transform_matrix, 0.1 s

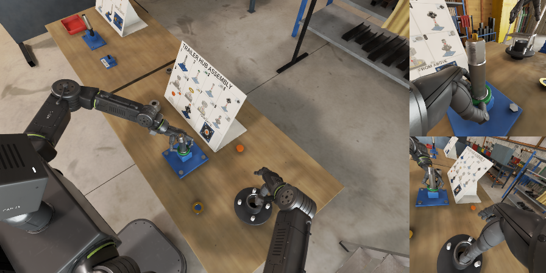R 523 -303 181, -20 28 -94, 82 58 0, 81, tips 13 -10 103, 18 89 104, 3 90 105, -11 90 102, -24 88 86. L 497 35 63, -29 -53 -80, -87 50 -2, 28, tips 13 -13 91, 13 -70 92, 5 -38 53, -8 -35 47, -18 -35 43. Base. Camera 218 -385 936, 38 38 -84, 67 -74 -3
right matrix: -0.545 0.815 -0.195 0.523 0.765 0.579 0.282 -0.303 0.343 0.004 -0.939 0.181; gripper: 0.081; thumb: 0.013 -0.010 0.103; index: 0.018 0.089 0.104; middle: 0.003 0.090 0.105; ring: -0.011 0.090 0.102; little: -0.024 0.088 0.086
left matrix: -0.408 -0.866 -0.291 0.497 -0.685 0.501 -0.530 0.035 0.604 -0.017 -0.797 0.063; gripper: 0.028; thumb: 0.013 -0.013 0.091; index: 0.013 -0.070 0.092; middle: 0.005 -0.038 0.053; ring: -0.008 -0.035 0.047; little: -0.018 -0.035 0.043
base: 0.000 0.000 0.000

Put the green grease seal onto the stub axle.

right matrix: -0.545 0.815 -0.196 0.523 0.765 0.579 0.281 -0.303 0.342 0.003 -0.940 0.181
left matrix: -0.407 -0.866 -0.292 0.497 -0.686 0.500 -0.529 0.034 0.604 -0.015 -0.797 0.063; gripper: 0.014; thumb: 0.014 -0.020 0.090; index: 0.015 -0.059 0.089; ring: -0.009 -0.036 0.046; little: -0.018 -0.035 0.042
